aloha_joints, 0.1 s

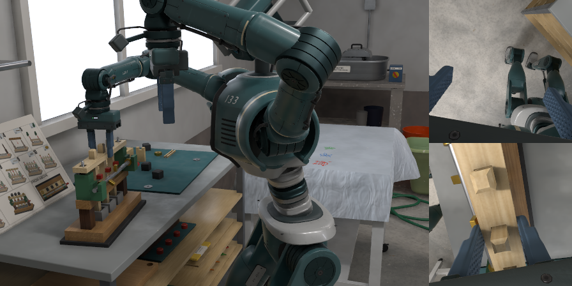R joints 113 40 -105 102 -73 87 -11, 454 -170 214, 0 0 -100, 94 -35 0, 40. L joints -6 124 45 109 -43 107 -137, 299 297 419, 0 0 -100, 0 -100 0, 110. Torso joints 407. Base. Camera 368 1261 613, -16 -95 -26, -98 17 -2
[-0.099, 2.164, 0.780, 1.910, -0.756, 1.872, -2.398, 1.00, 1.965, 0.705, -1.828, 1.774, -1.282, 1.521, -0.187, 0.36, 0.407, 0.000, 0.000, 0.000]

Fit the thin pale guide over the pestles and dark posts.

[-0.098, 2.164, 0.780, 1.910, -0.757, 1.872, -2.398, 1.00, 1.953, 0.706, -1.834, 1.778, -1.294, 1.509, -0.185, 0.27, 0.407, 0.000, 0.000, 0.000]
